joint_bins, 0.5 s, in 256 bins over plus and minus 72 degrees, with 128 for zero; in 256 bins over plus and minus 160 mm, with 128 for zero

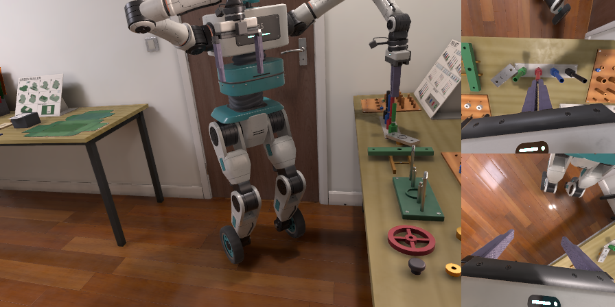R joints 121 50 -98 113 -66 97 -117, 386 -211 1076, 0 0 -100, 0 100 0, 128. L joints -47 134 17 94 122 -54 76, 463 398 891, 0 0 -100, -85 53 0, 4. Torso joints 359. Base. Camera 1389 -687 1264, -86 34 -39, 42 90 -13

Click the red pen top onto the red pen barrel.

128 129 128 129 128 128 128 255 133 128 126 130 129 126 133 1 128 128 128 128
